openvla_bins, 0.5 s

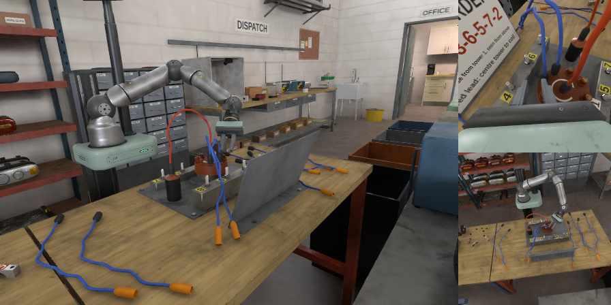R -9 -16 1068, -12 86 -49, -98 -2 21, 27. Base. Camera 444, -5 -96 -29

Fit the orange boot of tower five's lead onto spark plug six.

171 147 54 174 136 103 70 128 128 128
